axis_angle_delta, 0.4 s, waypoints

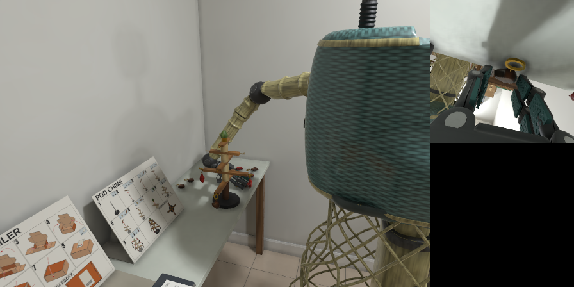R 577 -431 34, -89 -1 -45, 1 -100 -1, 47. Base. Camera 49 1016 803, 41 -85 -33, -91 -42 -4

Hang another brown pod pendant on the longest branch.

position: 0.1 0.1 -0.1; rotation: 0.44 -0.77 -0.47 0.1; gripper: 3.6
base: 0.0 0.0 0.0
